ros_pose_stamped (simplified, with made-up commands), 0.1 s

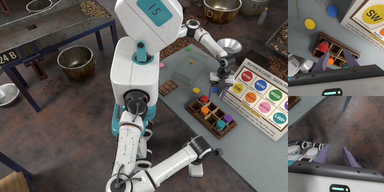R 291 -399 178, 0 0 -100, 0 -100 0, 57. L 496 77 114, -3 -16 -99, 98 -20 1, 60. Base. Camera 137 -712 1109, -6 62 -78, 100 6 -3
right_pose: {position: {x: 0.2907, y: -0.3993, z: 0.1783}, orientation: {x: -1.000, y: 0.001, z: 0.002, w: 0.001}}
right_gripper: {position: 0.0573}
left_pose: {position: {x: 0.4960, y: 0.0769, z: 0.1137}, orientation: {x: 0.773, y: 0.629, z: -0.059, w: 0.052}}
left_gripper: {position: 0.0601}
base: {forward: 0.0000, left: 0.0000, turn_left: 0.000}

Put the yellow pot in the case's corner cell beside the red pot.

right_pose: {position: {x: 0.2906, y: -0.3996, z: 0.1782}, orientation: {x: -1.000, y: 0.001, z: 0.002, w: 0.001}}
left_pose: {position: {x: 0.4959, y: 0.1300, z: 0.1141}, orientation: {x: 0.728, y: 0.677, z: -0.077, w: 0.071}}
base: {forward: -0.0001, left: 0.0000, turn_left: 0.000}
